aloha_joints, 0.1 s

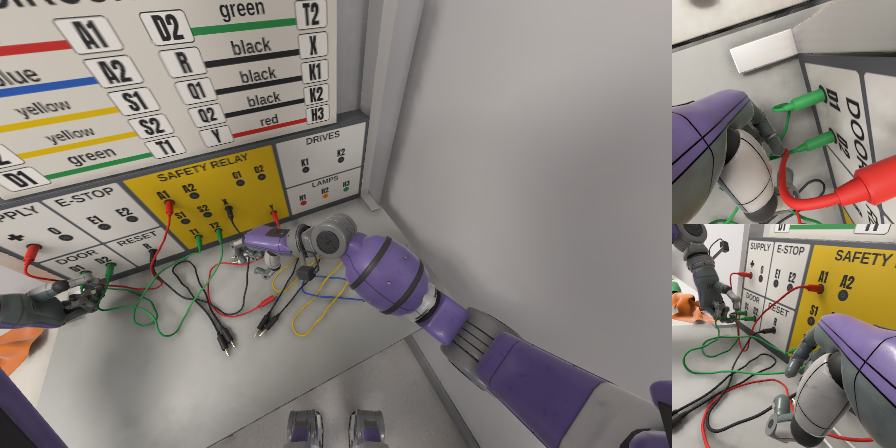R joints 45 10 -52 100 59 -51 -8, 363 189 916, -21 51 -84, 46 80 37, 11, tips 17 28 107, 17 66 108, 6 43 74, -10 40 66. L joints -10 46 42 90 82 -78 101, 336 505 895, 67 -65 -35, 15 -35 93, 7, tips 18 -32 107, 18 -63 107, 7 -44 71, -10 -41 63. Torso joints 479. Base. Head 0 52. Camera 136 0 1362, 62 0 -79, 0 -100 0
[-0.168, 0.798, 0.737, 1.572, 1.433, -1.367, 1.757, 0.07, 0.018, -0.032, 0.107, 0.018, -0.063, 0.107, 0.007, -0.044, 0.071, -0.010, -0.041, 0.063, 0.790, 0.175, -0.899, 1.737, 1.032, -0.882, -0.137, 0.12, 0.017, 0.028, 0.107, 0.017, 0.066, 0.108, 0.006, 0.043, 0.074, -0.010, 0.040, 0.066, 0.479, 0.000, 0.000, 0.000, 0.000, 0.908]

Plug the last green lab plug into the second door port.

[-0.272, 0.817, 0.783, 1.714, 1.422, -1.434, 1.653, 0.14, 0.018, -0.028, 0.107, 0.018, -0.067, 0.107, 0.007, -0.043, 0.074, -0.010, -0.040, 0.065, 0.791, 0.174, -0.900, 1.735, 1.031, -0.882, -0.137, 0.12, 0.017, 0.028, 0.107, 0.017, 0.066, 0.108, 0.006, 0.043, 0.074, -0.010, 0.040, 0.066, 0.479, 0.000, 0.000, 0.000, 0.000, 0.907]
